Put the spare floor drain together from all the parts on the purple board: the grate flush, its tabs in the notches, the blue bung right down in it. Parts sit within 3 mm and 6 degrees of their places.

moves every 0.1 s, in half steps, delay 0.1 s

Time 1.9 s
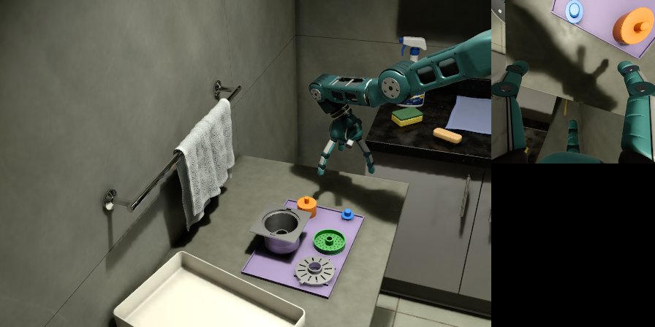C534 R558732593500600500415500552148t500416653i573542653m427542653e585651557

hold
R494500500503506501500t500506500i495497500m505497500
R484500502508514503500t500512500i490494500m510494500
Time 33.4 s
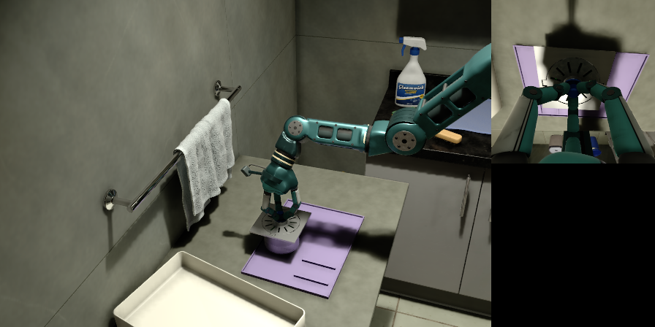C534 R507733538500600500578500562013t500485651i513508652m487507652e581667525

hold
R500512500
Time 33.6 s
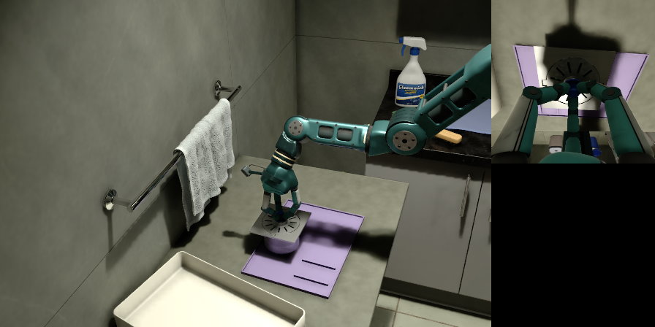C534 R507733538499600500578500562013t500485651i513508652m487507652e581667526

R500506500t500515492i479488486m521488486
R500502500t500505497i492496496m508495496
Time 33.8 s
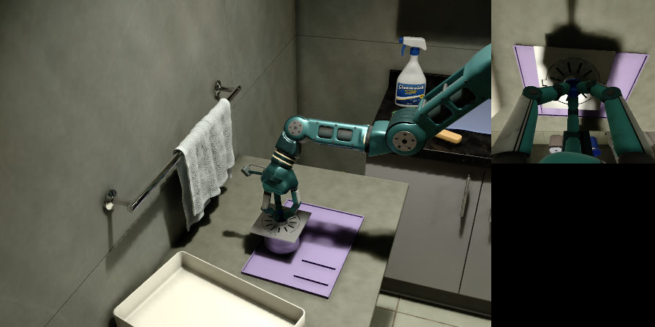C534 R507733538500600500578500562013t500485651i513508652m487507652e581667525

R500500500t500499500i501500500m499500500
Rt500499500
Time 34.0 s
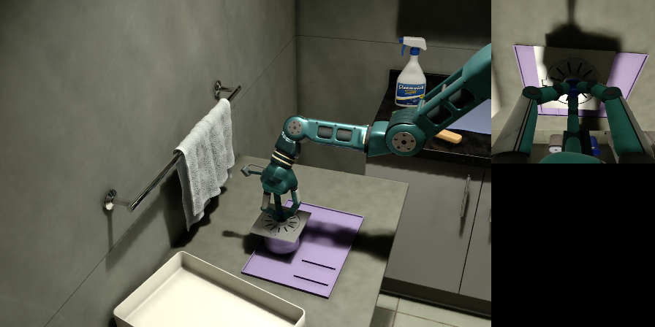C534 R507733538500600500578500562015t500485651i514508652m487508652e582668525

Rt500498500i501501500m499501500
Rt500498500i501501500m499501500
Rt500497500i502501500m498501500
Rt500498500i503501500m497501500
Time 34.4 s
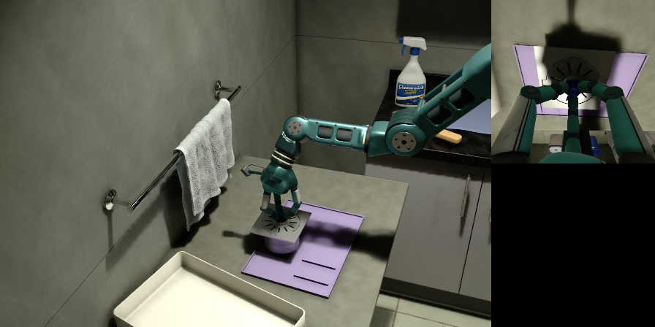C534 R507733538500600500578500562018t500483651i515509652m485508652e582668525

R500498500t500500499
R500490500t500501500m498501500
R500476500t500497501i504502500m495503500
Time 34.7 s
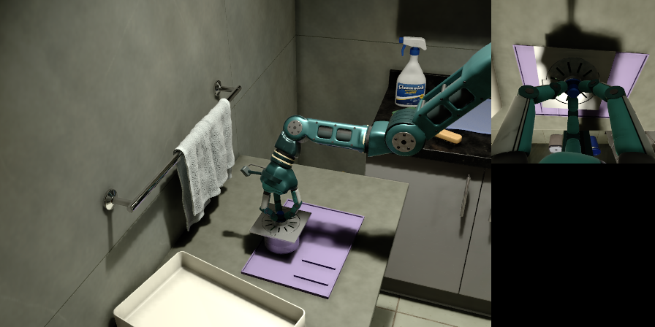C534 R507733538500600500578500562022t500481651i517510652m483510652e582668525

R500462500t500489501i509505500m491505500
R500450500t500489501m491505500
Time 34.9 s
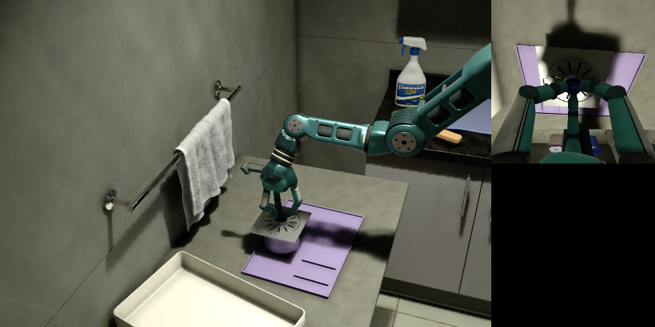C534 R507731538500600500578500562024t500481651i518511652m482510652e582668525

R500444500
R500448500
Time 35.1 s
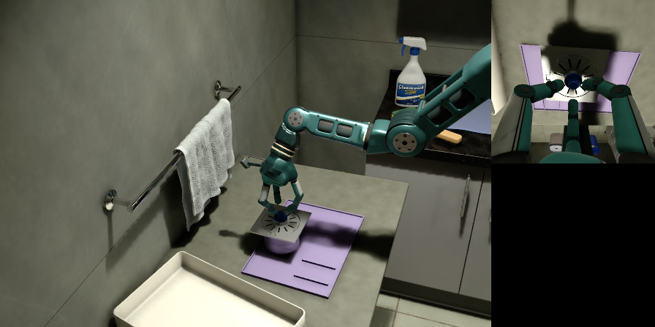C534 R507725538500600500578500562039t500473652i524514652m476514652e582668525

R500460500t500499500
R500474500
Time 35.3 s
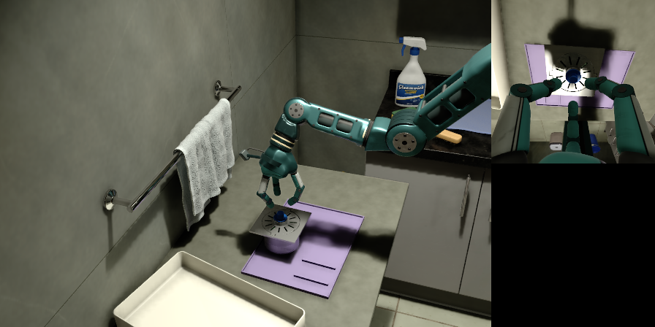C534 R507719538500600500578500562044t500470652i526515652m474515652e582668525

R500488500
R500496500
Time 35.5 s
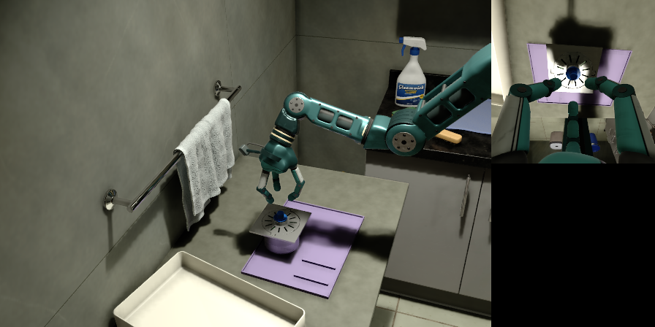C534 R507716538500600500578500562045t500470652i527515652m473515652e582668525

hold
hold
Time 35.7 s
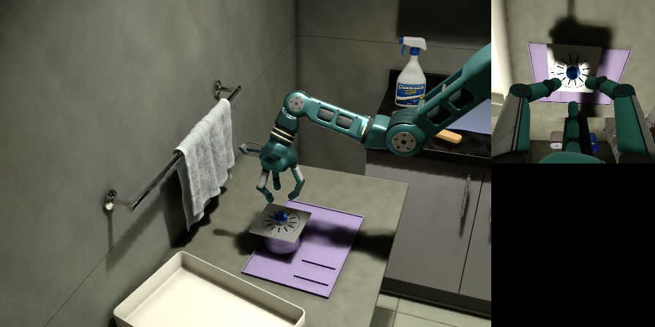C534 R507716538500600500578500562045t500470652i527515652m473515652e582667525

hold
hold
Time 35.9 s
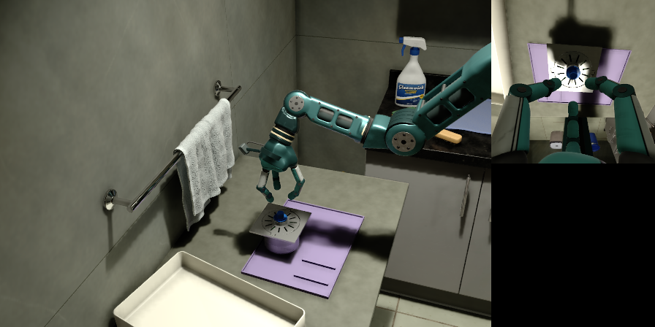C534 R507716538500600500578500562045t500470652i527515652m473515652e582667525

hold
hold
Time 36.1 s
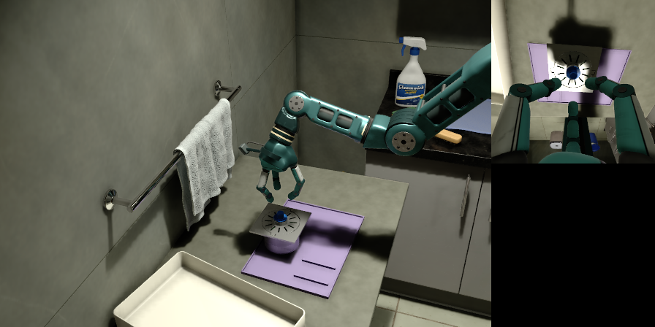C534 R507716538500600500578500562045t500470652i527515652m473515652e582667525

hold
hold
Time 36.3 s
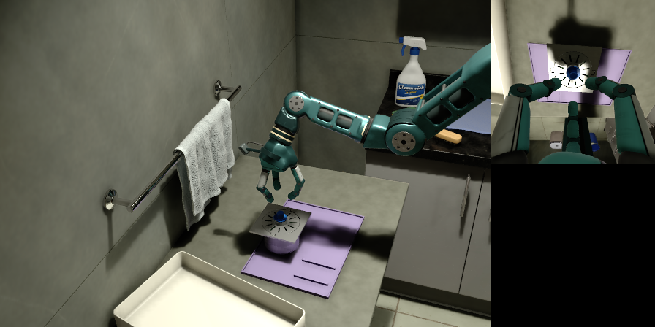C534 R507716538500600500578500562045t500470652i527515652m473515652e582667525

done
